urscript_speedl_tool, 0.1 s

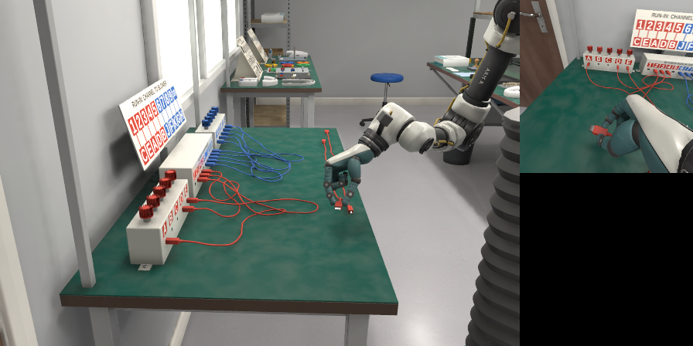R 172 425 961, -14 85 -51, -97 0 26, 4, tips 16 32 124, 16 59 125, 7 45 63, -10 42 56, -22 42 51. Base. Camera 507, 0 35 94, 100 1 0

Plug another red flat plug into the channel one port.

speedl(in_tool([-0.015, 0.064, -0.037, -0.42, -0.03, 0.55]), a=5)
rq_move(255)
set_thumb([0.007, -0.030, 0.011])
set_index([0.000, 0.021, 0.011])
set_middle([0.000, 0.000, 0.000])
set_ring([0.000, 0.000, 0.000])
set_little([0.000, 0.000, 0.000])
set_base([0.000, 0.000, 0.00])
